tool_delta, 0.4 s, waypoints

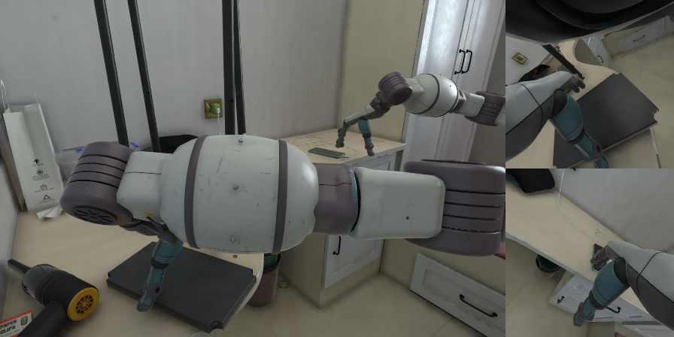R 383 313 1080, 0 100 0, -56 0 83, 119, tips 21 -14 152, 30 130 154, 6 130 155. L -132 363 446, -9 99 6, -45 2 -89, 119, tips 22 35 139, 30 -149 140, 6 -150 141. Camera 1168, 0 34 94, 100 1 0

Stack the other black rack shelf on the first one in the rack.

R500501500500500500500 L498501516500500500500t500498501i500505504m500505504
